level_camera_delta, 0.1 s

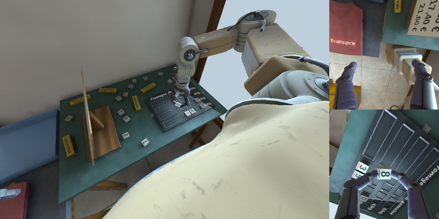R 82 501 405, -1 100 0, -85 -1 53, 25, tips 0 -21 145, 0 21 146. L -397 306 -56, 0 100 0, 76 0 64, 126, tips 0 75 146, 0 -74 147. Base. Head -40 54. Camera 1433, 0 81 59, 100 0 0

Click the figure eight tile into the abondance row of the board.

R539511522500536500485t500531484i500454472 L500500500500500500500 B500500500
